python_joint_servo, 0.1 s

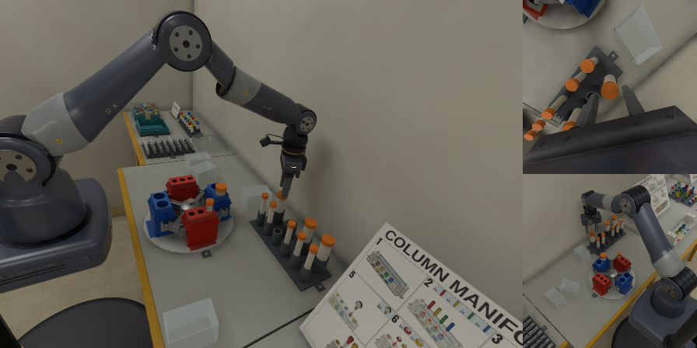R joints 8 57 55 0 68 22, 646 -86 943, 0 0 -100, 50 86 0, 45. Torso joints 540. Base. Camera 195 -583 1363, 50 70 -50, 85 -50 15
arm.servo_j([0.145, 0.995, 0.952, -0.002, 1.190, 0.383])
arm.gripper.move(0.045)
torso.move(0.540)
base.move(0.000, 0.000, 0.000)

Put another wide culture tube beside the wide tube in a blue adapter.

arm.servo_j([0.146, 1.005, 0.956, -0.002, 1.177, 0.382])
